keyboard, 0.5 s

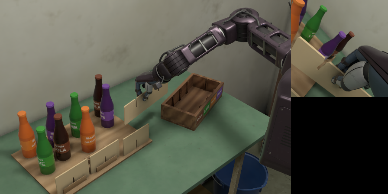R 2 747 1056, -7 100 5, -79 -9 61, 0, tips 13 35 104, 20 44 105, 6 44 105, -8 32 50, -18 33 47. Base. Camera 915, 1 58 82, 100 -1 0

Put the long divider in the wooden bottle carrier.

> d94 f1 w78 q3
